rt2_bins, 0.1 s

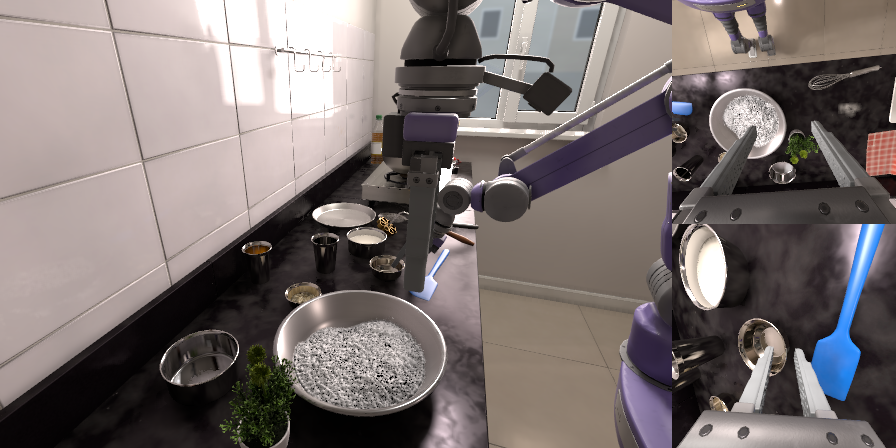R 472 -270 37, 45 -8 -89, -88 16 -45, 30. L 400 201 332, 0 0 -100, 0 100 0, 80. Camera 380 518 499, 30 -87 -40, -95 -32 -1

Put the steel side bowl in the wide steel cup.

0 128 128 128 128 128 128 255 128 128 128 128 128 128 0
